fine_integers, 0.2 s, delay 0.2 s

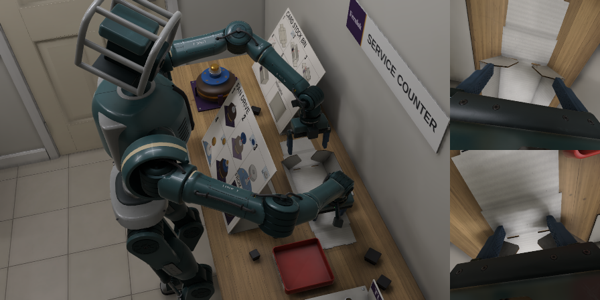R 533 -208 877, 0 20 -98, -100 0 0, 77. L 533 15 955, -1 -7 -100, 100 0 -1, 110. Base. Camera 103 -1014 2153, 10 67 -74, 98 -20 -5
53311,-20765,87664,-21136,21173,2094,7740,53333,1479,95539,21875,21927,-802,11000,0,0,0

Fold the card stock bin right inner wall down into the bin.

53277,-25091,90460,-22674,20915,840,1866,53439,1444,93176,21927,21977,-644,11000,7,-7,-3
